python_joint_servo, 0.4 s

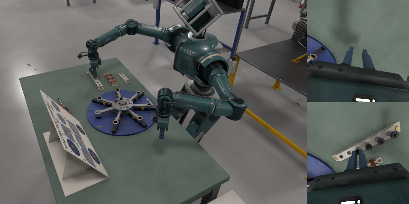R joints 99 37 -113 62 -75 78 27, 589 -310 61, 0 0 -100, -9 -100 0, 9. L joints 91 79 -82 103 92 -99 -1, 406 429 140, 0 0 -100, 42 91 0, 28. Torso joints 402. Base. Camera 765 1191 955, -30 -74 -60, -94 34 4
right.servo_j([1.720, 0.643, -1.975, 1.076, -1.317, 1.354, 0.469])
right.gripper.move(0.009)
left.servo_j([1.590, 1.385, -1.432, 1.795, 1.611, -1.725, -0.018])
left.gripper.move(0.028)
torso.move(0.402)
base.move(0.000, 0.000, 0.000)

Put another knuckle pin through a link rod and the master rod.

right.servo_j([1.742, 0.646, -1.970, 1.082, -1.313, 1.376, 0.471])
right.gripper.move(0.000)
left.servo_j([1.590, 1.386, -1.432, 1.796, 1.612, -1.724, -0.019])
